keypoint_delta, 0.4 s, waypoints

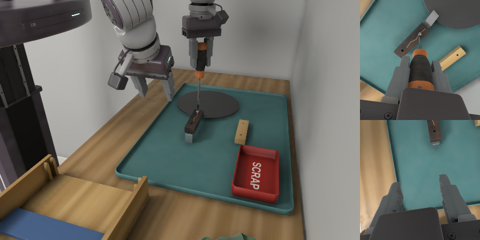R -52 250 575, 14 88 46, 95 1 -30, 55. L 58 237 755, 1 100 1, 96 -1 29, 30. Base. Camera 456, 0 49 87, 100 0 0

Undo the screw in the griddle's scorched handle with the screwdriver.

R499500501502500499501500498 L498493498485501463513500537 B500500500
